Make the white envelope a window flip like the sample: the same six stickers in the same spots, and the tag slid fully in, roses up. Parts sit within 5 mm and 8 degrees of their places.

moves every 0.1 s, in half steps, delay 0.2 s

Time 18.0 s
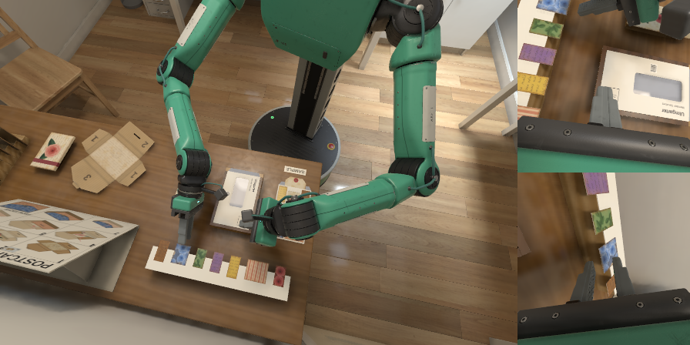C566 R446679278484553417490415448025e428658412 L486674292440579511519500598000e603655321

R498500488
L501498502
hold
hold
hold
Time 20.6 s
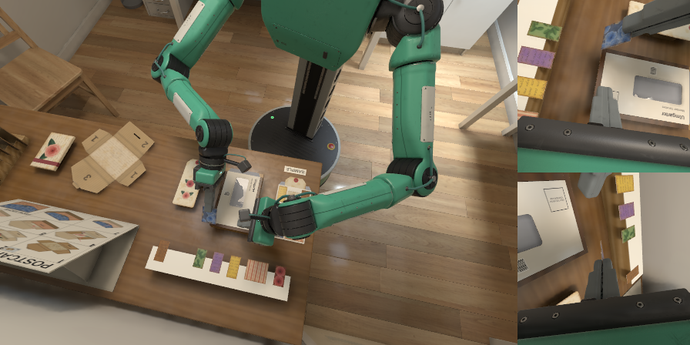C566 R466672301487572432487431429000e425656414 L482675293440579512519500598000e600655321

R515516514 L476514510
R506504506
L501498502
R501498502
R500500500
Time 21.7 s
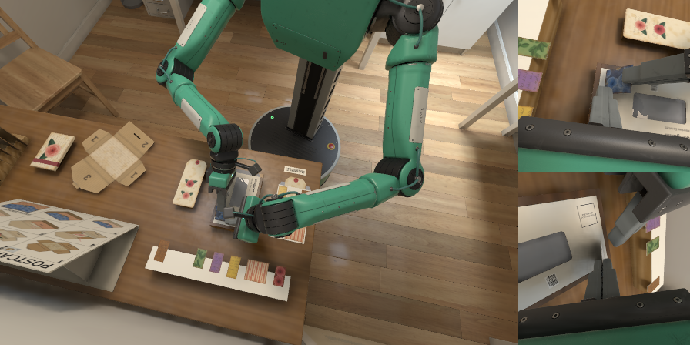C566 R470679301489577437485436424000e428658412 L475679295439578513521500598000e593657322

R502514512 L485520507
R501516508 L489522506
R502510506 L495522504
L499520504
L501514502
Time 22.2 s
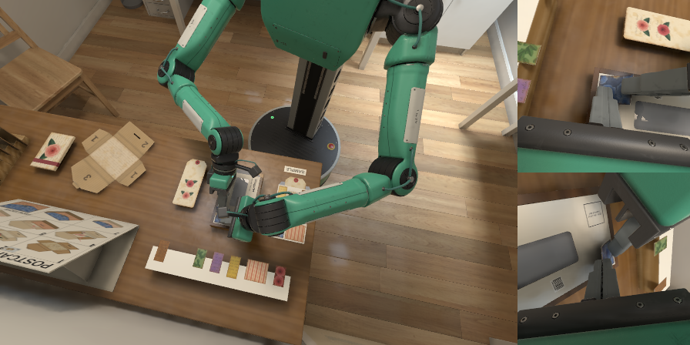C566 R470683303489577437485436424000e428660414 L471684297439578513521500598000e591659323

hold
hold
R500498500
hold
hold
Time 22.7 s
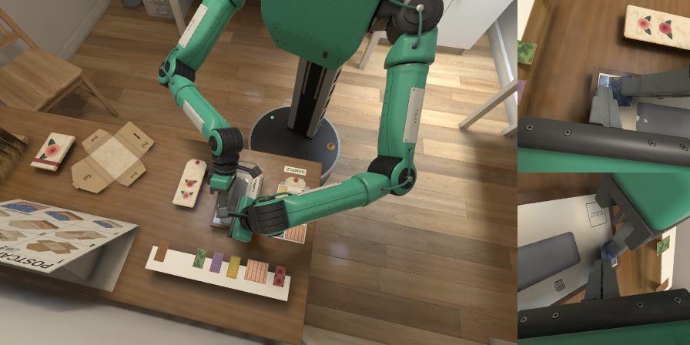C566 R471684303489577437485436424000e428660414 L471685297439578513522500598000e591659323

hold
R501498502500500500525
hold
hold
hold
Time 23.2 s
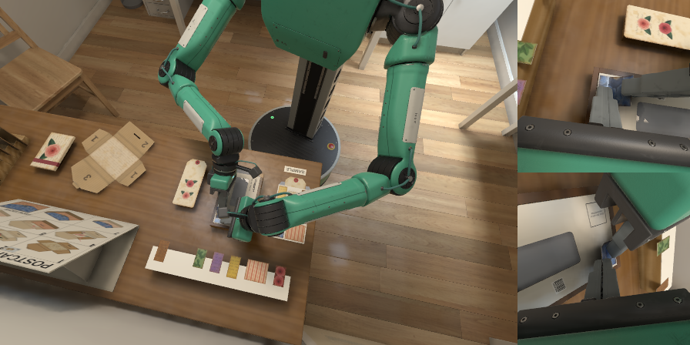C566 R471684303488577437485436424000e428660414 L471685297439578513522500598000e591659324

hold
hold
R499498503
hold
R499500504
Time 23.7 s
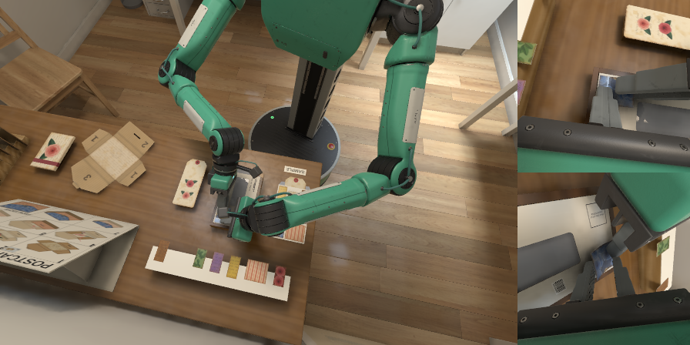C566 R471683303489577437485436424025e428660414 L471685297439578513522500598000e591659324

R502496514
R505492522
R504490520 L501510502
R502490506 L508502499
R496494480 L524484496
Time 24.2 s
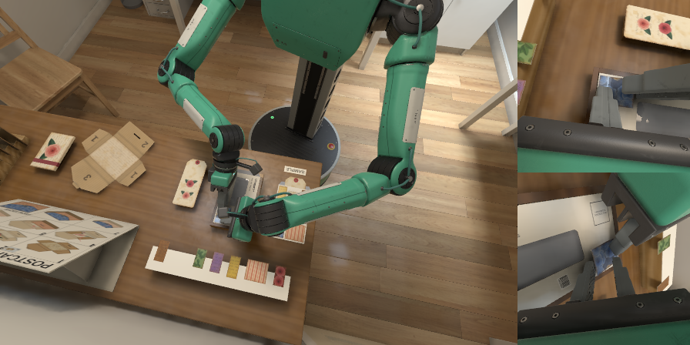C566 R471683306489577437486436424025e427660416 L471685297439578513522500598000e591659324

R496500468 L542470493
R498510475 L552462492
R498512488 L551468494
R497498490 L541478495
R496492487 L527486498
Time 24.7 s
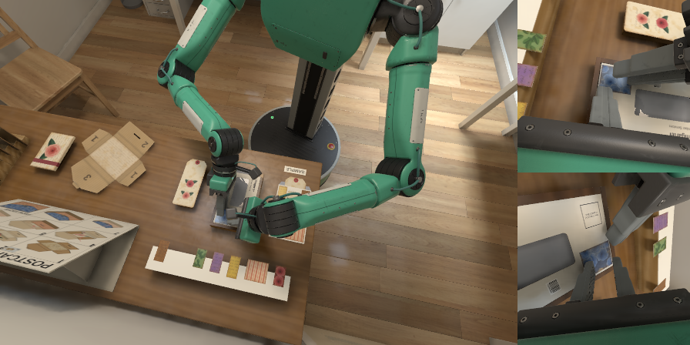C566 R470684301489577437485436424025e428659413 L480680295439578513521500598000e599657322

R497502484 L514492498
R498508488 L508494499
R499500496
R499494504
R502492520
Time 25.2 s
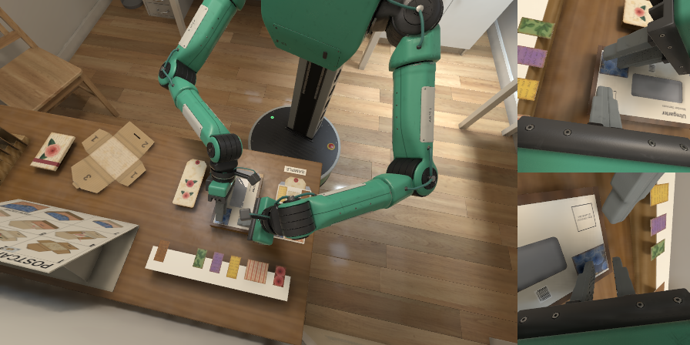C566 R470684298489577437485436424025e429658411 L485677294439578513521500598000e603656322

R505496528
R504506520
R502510506
hold
hold
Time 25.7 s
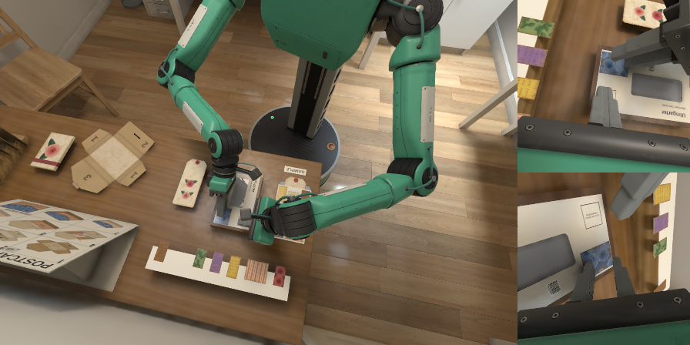C566 R470684301489577437485436424025e428659413 L485677294439578513521500598000e603656322

R497506499500502500500
R498504501 L501498502
R498496501 L524496496
R499486498 L555492488
R512474486494500502500 L584490481497500499500
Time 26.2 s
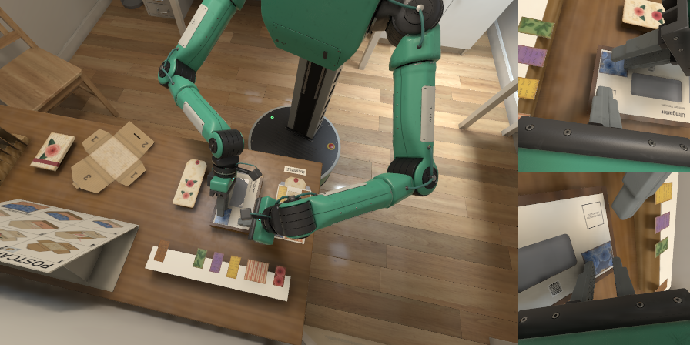C566 R470684301488577437485436424025e428659413 L487677294439578513521500598000e604656322

R531468471490500503500 L599486481
R549472457484500503500 L605486479
R562476446480500502500e540484454 L604486477
R571484441478498505500e538470448 L600488478
R575488440478498505500e536452442 L595488482
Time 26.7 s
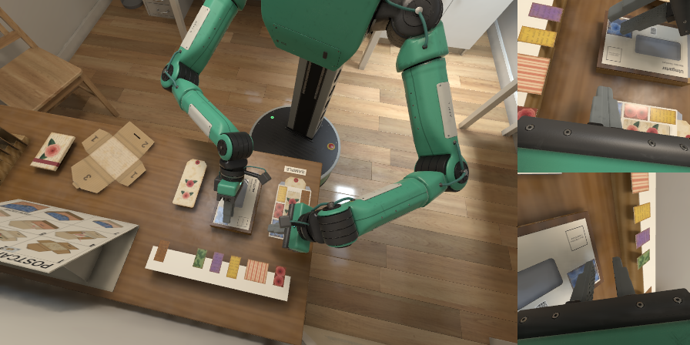C566 R479678292487570430486429431025e434656405 L511675288440579513521501598000e625652324

R571494441480500502500e538448442 L579490485
R561498440480500502500e542454447 L561490488
R537504446484498503500e536460457 L534494495
R517506455488498502500e527460466 L510496499
R502502474492500501500e513470481
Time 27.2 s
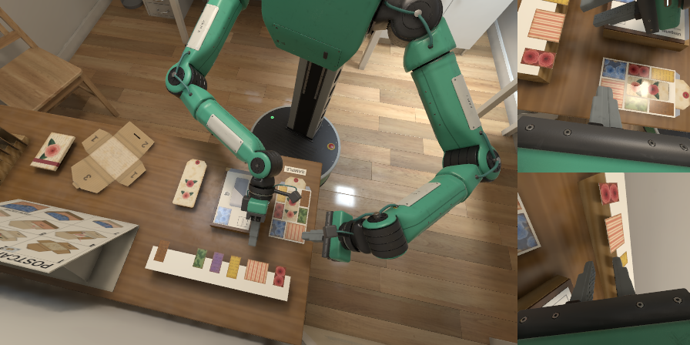C566 R496677276485556419490417445025e444645392 L530673283440579513521500598000e640648328

hold
hold
hold
R501498502
L501498502
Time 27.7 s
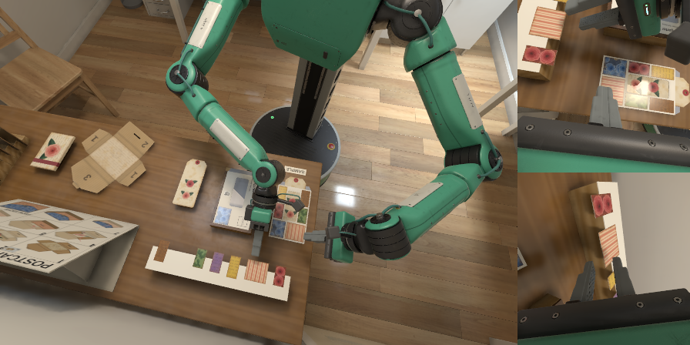C566 R496677272484553417490415448025e445641389 L530673283440579513521500598000e639647328

R497502499500498500500
R492508490501496504500e505478488
R489512480501496508500e511468482
R489508472501496508500e519476481
R489508472502496506500
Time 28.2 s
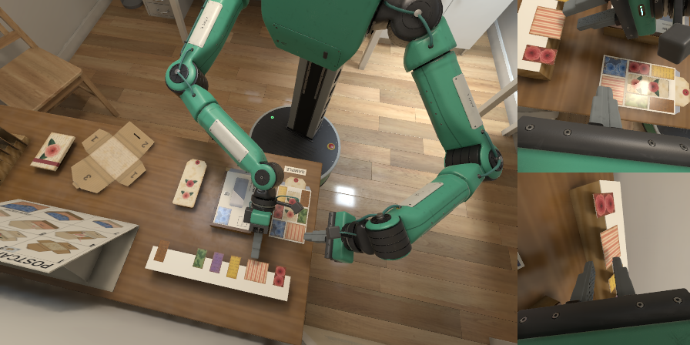C566 R495679269485553417494415447025e446637387 L530673283440579513521500598000e640647328

R491506473
R495502478
hold
R499496498
R499498503
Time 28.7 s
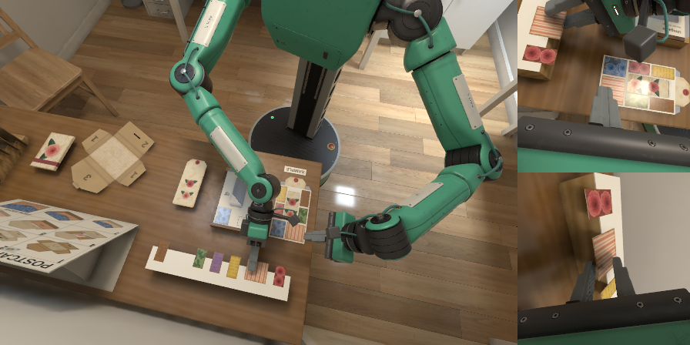C566 R493681262485554417497416446025e450636385 L530673283440579513521500598000e640647328

hold
R499498504
R499496504498500501483
hold
R499498503
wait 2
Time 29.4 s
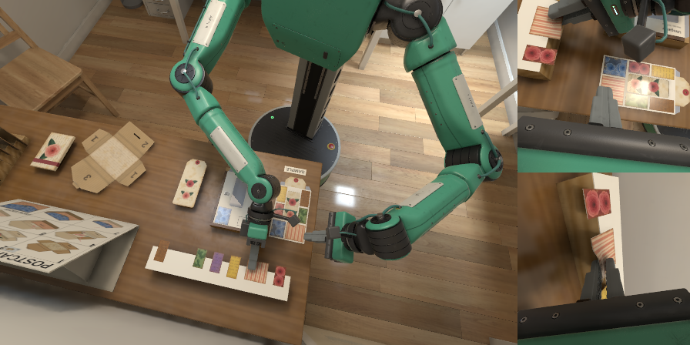C566 R493681263485553417497415447006e450636385 L530673283440579513521500598000e640647328

R501494502
R501490502
R500488500499500503500
R499490498
R499490498500500500500
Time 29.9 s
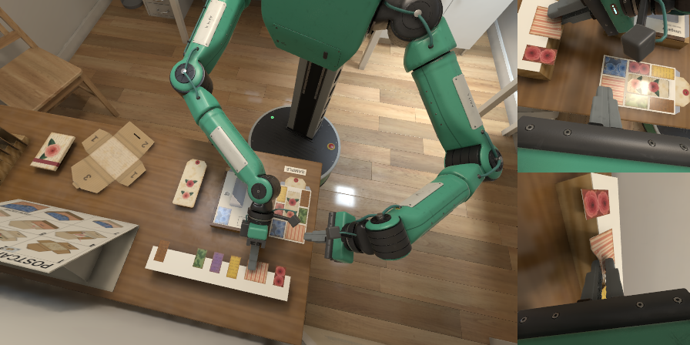C566 R493680262484553417497415447006e450635385 L530673283440579513521500598000e640647328

hold
hold
R498498501
hold
hold
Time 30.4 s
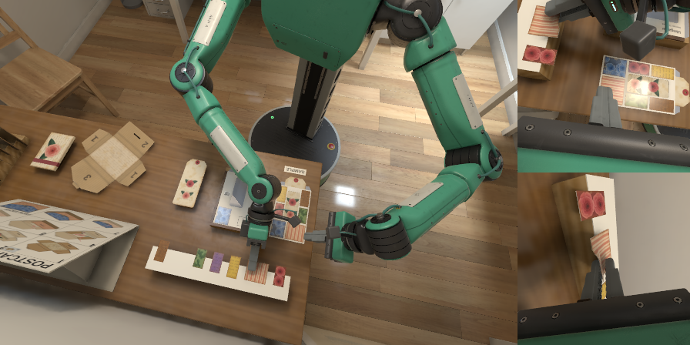C566 R493679262484553417497415447006e451635384 L530673283440579513521500598000e640647328

hold
R497496505
hold
hold
hold
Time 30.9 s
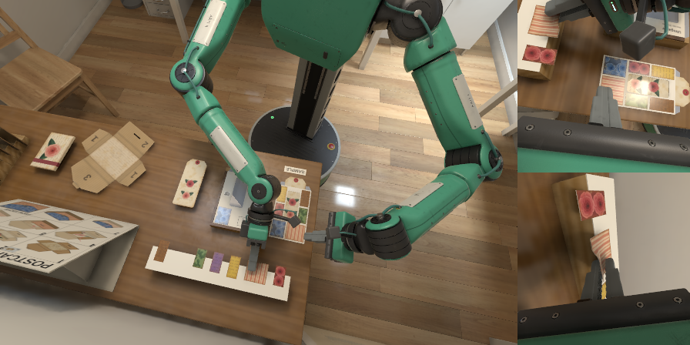C566 R493679262484553417498415447006e450635384 L530673283440579513521500598000e640647328

R501498504500500500493
hold
hold
R499498503
R499496503
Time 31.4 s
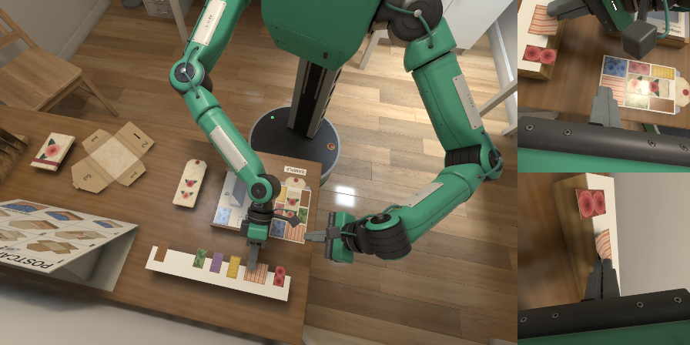C566 R493679262484553417497415447001e450635384 L530673283440579513521500598000e640647328

R499486503
R499476504
R499466504
R500460506
R501454510
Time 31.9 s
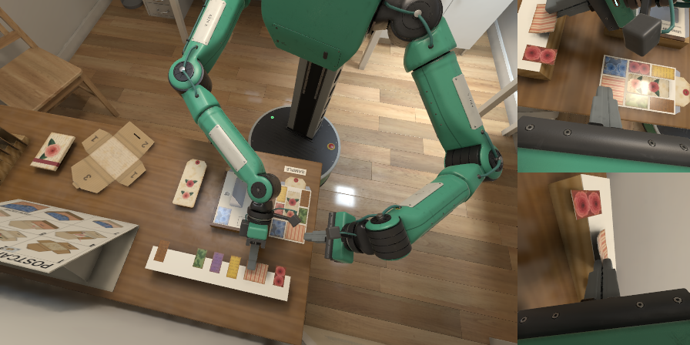C566 R493676262484553417497415447000e449633384 L530673283440579513521500598000e640647328

R501456523502500499500
R503468547508500498500
R500484571513502496500 L491498505
R489498588517502494500 L473498509
R474510595518502492500 L449500512
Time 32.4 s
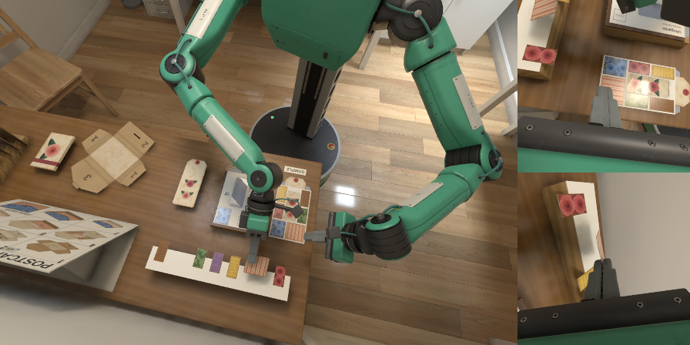C566 R494667269485556419496417444000e442628387 L530673283440579513521500598000e639648328

R459520593520502491500 L426504518500498500500
R453528589521502493500 L410506521
R455530582519502494500 L402506523
R461532569517502494500 L401508524
R472534549515502495500 L404512523
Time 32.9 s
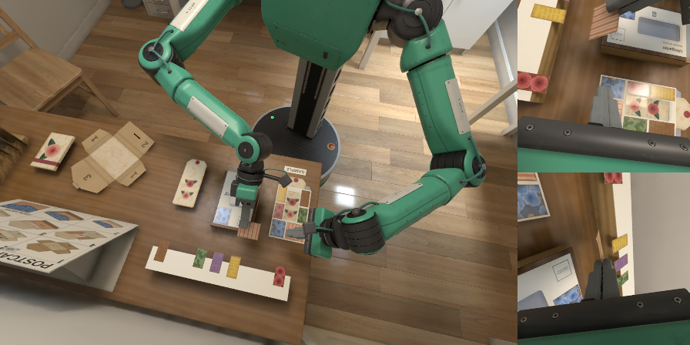C566 R486671292487570430491428431000e426629398 L513674287440579513521500598000e624652324

R485530530511502496500 L414514519
R494516514 L433514515
L456510512
L479504507
L495498504
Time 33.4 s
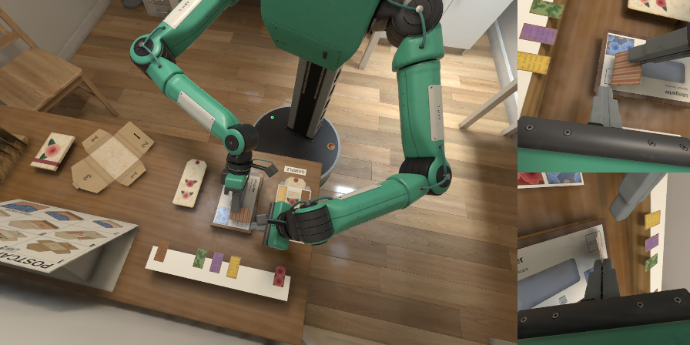C566 R480678301489576437487436425000e422630402 L491678291440579512521500598000e608655322

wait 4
R501498502
hold
hold
hold
R499506492499498496500 L497500503
R498514482498494492500 L494502506
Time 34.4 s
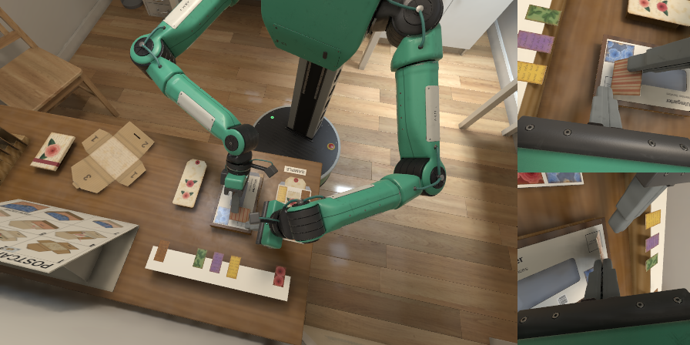C566 R481678301489576437487436425000e422630402 L490678292440579512521500598000e607655322

R499514484 L488504508
R497510490 L484506509e480510504
R501510502 L485510511
R502512508 L485516511
R503512510 L486520509
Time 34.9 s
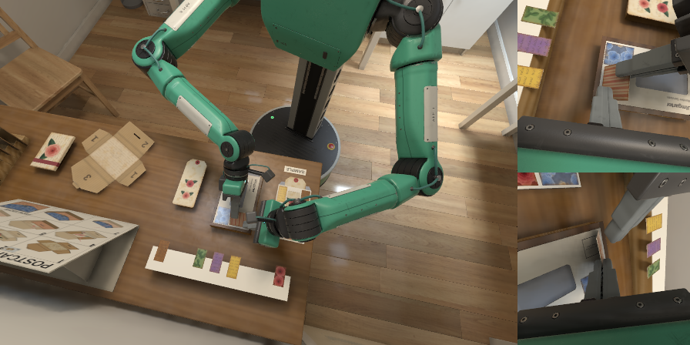C566 R480681297493576436487435425000e423632402 L487680293440579512521500598000e605657322

R501510508 L488522508
R500506506 L494522506
L499520504
R501498502 L501512504
hold
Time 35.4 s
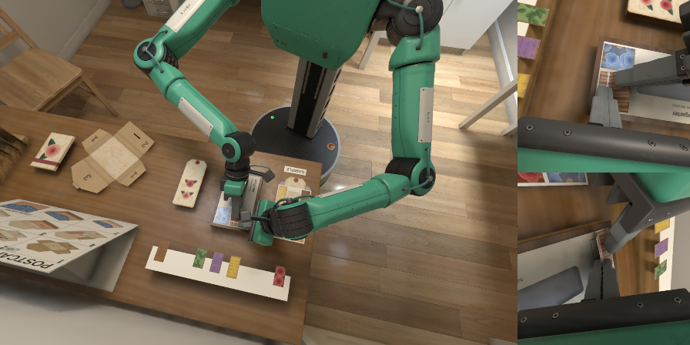C566 R481684298493576436487435425000e423634403 L485685294440579512521500598000e603659324

L503508501501500497500
hold
hold
R501498502500500500525
hold
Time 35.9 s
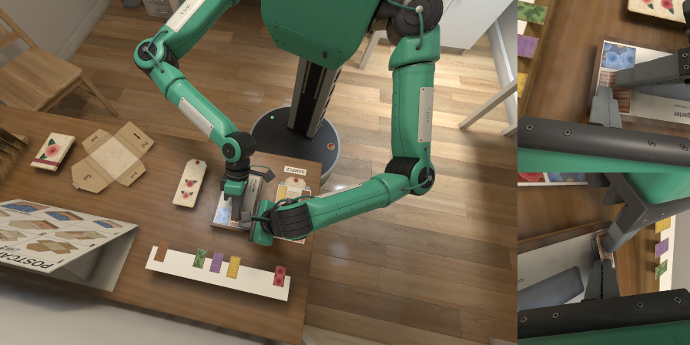C566 R481684298493576436487435425000e423634403 L485685294439578513521500598000e603659324

hold
hold
R500502506
R502502520
R504500532
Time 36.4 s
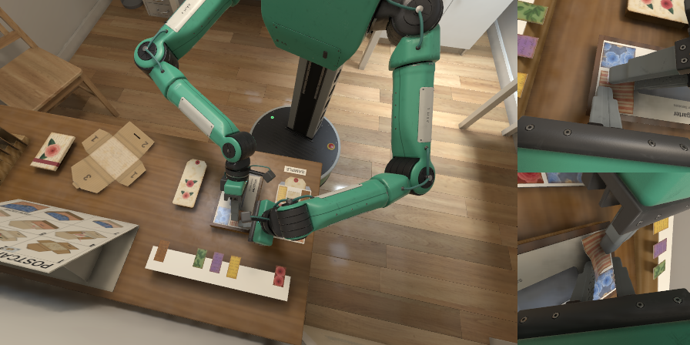C566 R481683298493576435487435425025e423634403 L485685294439578513521500598000e603659324

R504496532
R504492518 L504504501
R503488491501506502500 L520488498
R503490472502510506500 L538470494
R504502473502508506500 L550460492
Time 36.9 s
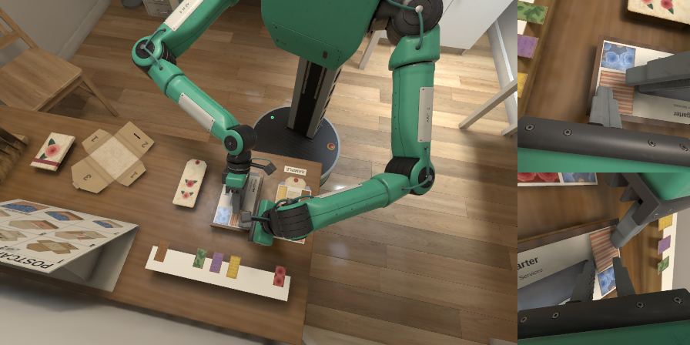C566 R481683303492576436487435425025e421634404 L485685294439579513521500598000e604659323

R500512487 L553466494
R495506491 L541476495
R494492487 L527482498
R494498483 L516490499
R498508486 L510494499
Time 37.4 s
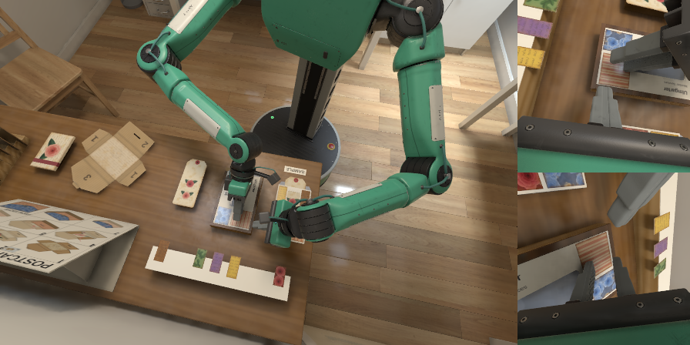C566 R482683297487576437485436425025e426633400 L497678292440579512520500598000e614655323

R498510494
hold
R498500501
R499494503
R502492514
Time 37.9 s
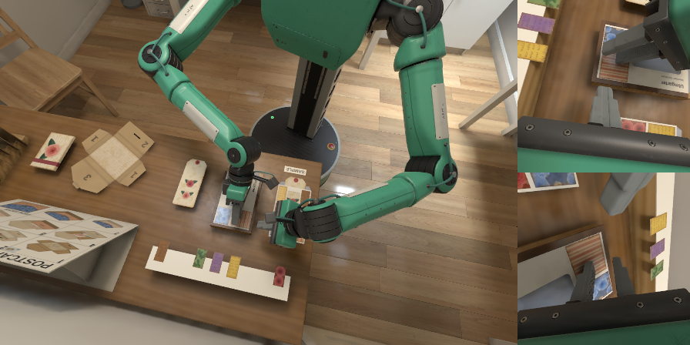C566 R481683295487577437485436425025e427633399 L498677292440579513520500598000e615655323

R505494528
R504502524
R501510510
R498508501
hold
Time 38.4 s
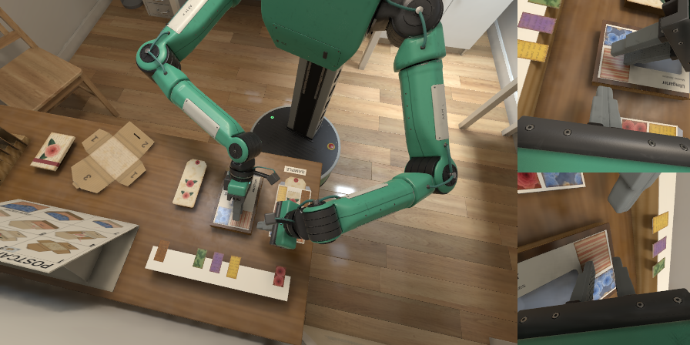C566 R482683299487576437485435425025e425634401 L498677292440579513520500598000e615655323

hold
hold
R498494501 L528496503
R501484497 L558492504
R520472483494500502500 L584488506
R542468467488500502500 L591486508
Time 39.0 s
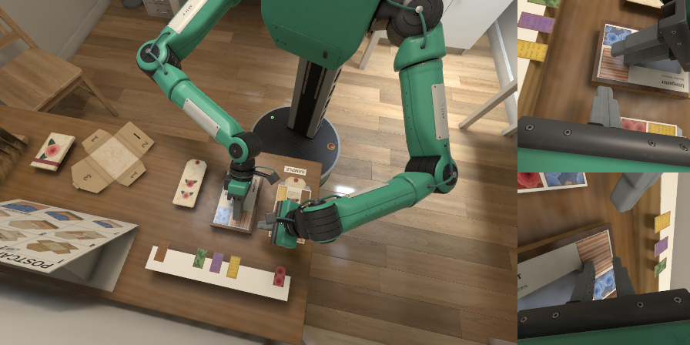C566 R482683298488577437485436425025e425633400 L502677292440579512520500598000e621654324

R564472452482500504500 L597484507
R578478443480500504500 L597486507498502501500
R586486441480500502500 L597488507
R587490443478498503500 L595488507
R582496442478498505500e584492454 L588488507
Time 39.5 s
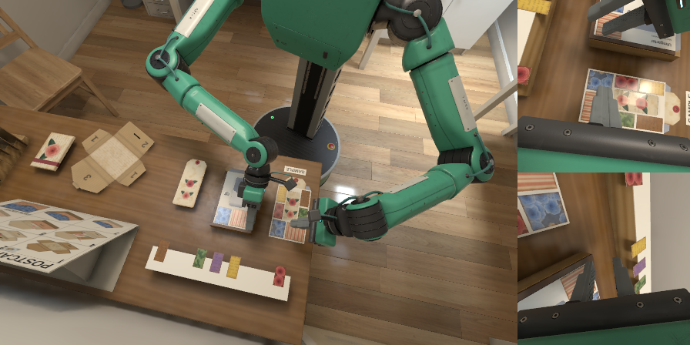C566 R496677287486568428487426433025e440634390 L527674293440579512521501598000e644648331

R573500441480500504500e583464452 L582488507
R547502443484500503500e571460460 L567488506
R521504453488500502500e550480478 L550492505
R502504474 L524494503
hold
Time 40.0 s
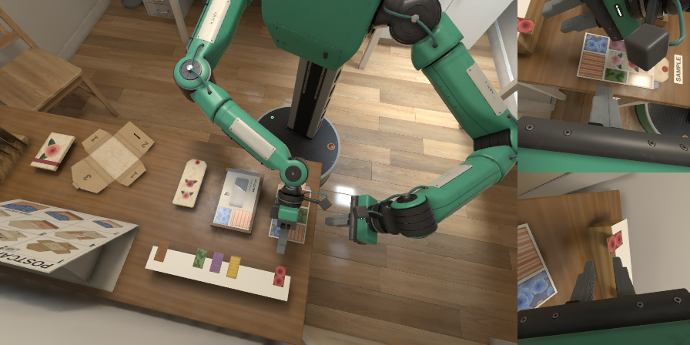C566 R514677271484555418490416446025e458628380 L548672294439579513521500598000e660638338

L499496503
hold
R498498501498500501500
R496502489
R492506475
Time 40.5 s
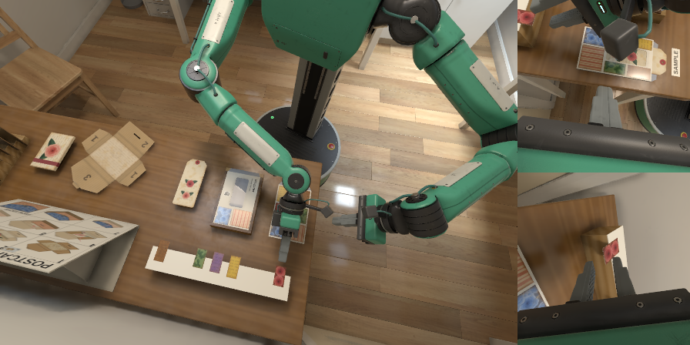C566 R514677268484553417490415448025e459629379 L550672294440579513521500598000e661638339

R491506467499502498500
R493504471
R496500482
hold
hold
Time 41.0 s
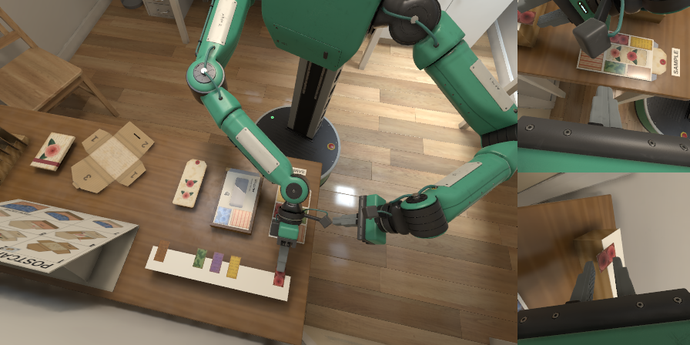C566 R512679261483553417489415448025e464630378 L550672294440579513521500598000e661638339

hold
hold
R499498504498500501475
hold
R499498503500500500500
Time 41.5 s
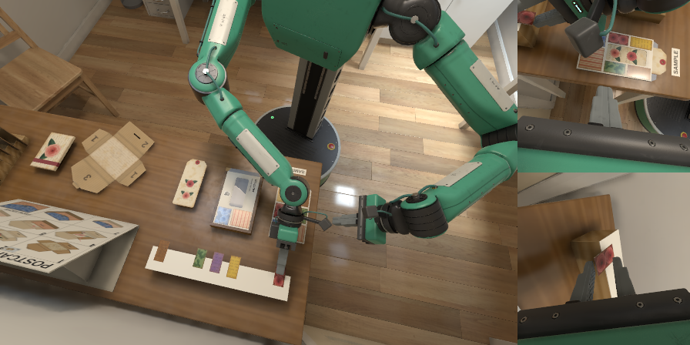C566 R512679261483552416489415449024e464630378 L550672294440579513521500598000e661638339

hold
hold
R499488504
R499478504
R499466504
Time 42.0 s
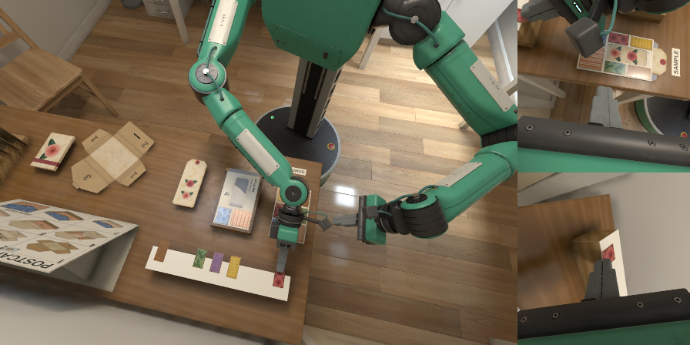C566 R512679261483552417489415449000e464629378 L550672294440579513521500598000e661638339

R502460506
R501454510
R502454518
R500462544504500501500
R496478573508500499500 L497498503
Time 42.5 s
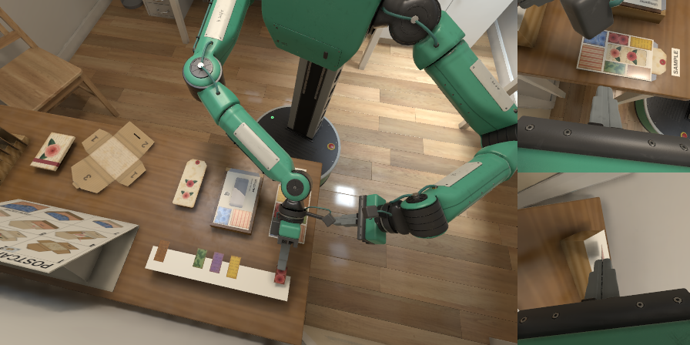C566 R513669263483552416489415449000e461624378 L550672294440579513521500598000e661638339

R477490592512500498500 L479500507
R454498597514500498500 L458500512
R433506593514500498500 L430502518
R423510588514500498500 L413504522
R418512583514500498500 L402504523
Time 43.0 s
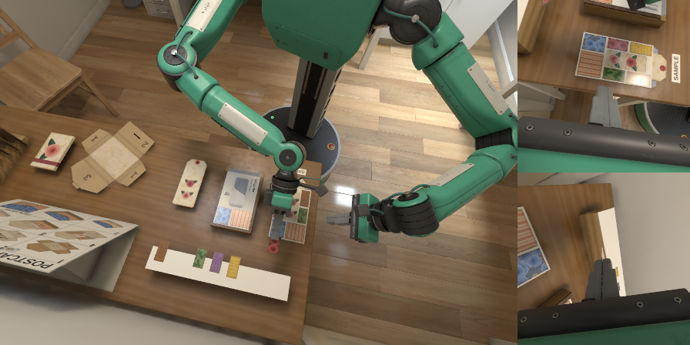C566 R505667284484561422489421440000e442621385 L542672295440579513521500598000e655642336

R420512583516500497500 L401504524
R420512583516500497500 L399502524
R420512583514500498500 L397502525500500500500
R421516582514500498500e431490566 L396504523
R426518577514500498500e437488566 L396506523
